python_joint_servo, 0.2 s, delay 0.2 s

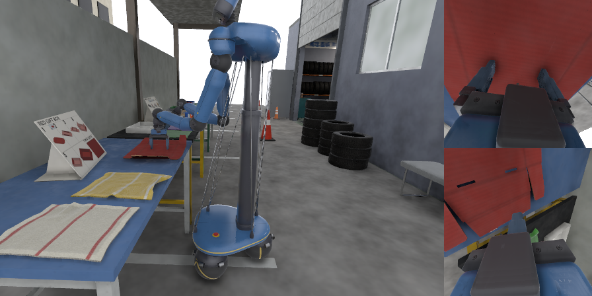R joints 5 -10 126 2 -83 -94, 475 -240 902, 55 -1 -84, 84 -1 55, 0. L joints -32 17 84 0 -102 -57, 473 -27 815, 0 0 -100, -100 -3 0, 94. Torso joints 681. Base. Camera 84 1505 1232, -2 -97 -26, -100 1 3
right.servo_j([0.084, -0.176, 2.204, 0.041, -1.449, -1.638])
right.gripper.move(0.000)
left.servo_j([-0.552, 0.305, 1.469, 0.003, -1.773, -0.987])
left.gripper.move(0.094)
torso.move(0.681)
base.move(0.000, 0.000, 0.000)

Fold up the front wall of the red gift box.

right.servo_j([0.084, -0.176, 2.205, 0.041, -1.451, -1.638])
right.gripper.move(0.003)
left.servo_j([-0.557, 0.284, 1.491, 0.011, -1.774, -0.988])
